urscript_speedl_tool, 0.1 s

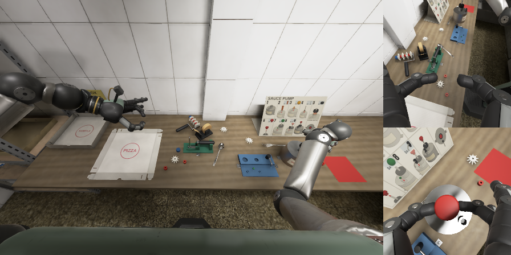R 683 577 414, 46 79 40, 68 -3 -73, 30, tips 0 -25 127, 23 77 145, 0 22 129, -23 77 145. L -184 364 354, 79 59 17, 21 0 -98, 29, tips 0 25 129, 23 -101 130, 0 -22 131, -23 -103 129. Base. Camera 1652, 0 76 65, 100 0 0

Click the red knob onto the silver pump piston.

speedl(in_tool([-0.001, 0.001, -0.012, 0.00, 0.00, 0.00]), a=5) # right
rq_move(225) # right
set_thumb([0.000, 0.000, 0.000]) # right
set_index([0.000, 0.000, 0.000]) # right
set_middle([0.000, 0.000, 0.000]) # right
set_ring([0.000, 0.000, 0.000]) # right
speedl(in_tool([-0.003, 0.006, -0.008, 0.00, 0.00, 0.00]), a=5) # left
rq_move(195) # left
set_thumb([0.000, 0.000, 0.000]) # left
set_index([0.000, 0.000, 0.000]) # left
set_middle([0.000, 0.000, 0.000]) # left
set_ring([0.000, 0.000, 0.000]) # left
set_base([0.000, 0.000, 0.00])
